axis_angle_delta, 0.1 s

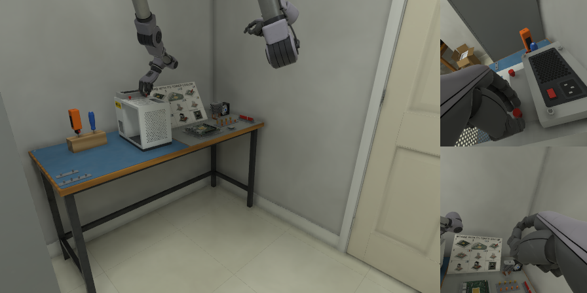R 418 -141 1331, 13 60 -79, 75 46 47, 0, tips 33 78 95, 26 110 121, 5 40 64, -11 38 58, -27 36 55. L 420 470 1026, 8 15 -98, 96 -28 4, 19, tips 15 -30 124, 22 -64 125, 5 -64 125, -11 -40 66, -27 -37 60. Base. Camera -925 -478 1353, 87 31 -38, 34 -94 1

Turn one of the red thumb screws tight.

right position: 0.0 0.0 0.0; thumb: 0.0 0.0 0.0; index: 0.0 0.0 0.0; middle: 0.0 0.0 0.0; ring: 0.0 0.0 0.0; little: 0.0 -0.1 0.1
left position: 0.0 0.0 0.0; rotation: -0.14 0.76 -0.64 0.1; gripper: 1.1; thumb: 0.0 -0.5 0.0; index: 0.0 0.5 0.0; middle: 0.0 0.5 0.0; ring: 0.0 0.0 0.0; little: 0.0 0.0 0.0
base: 0.0 0.0 0.0
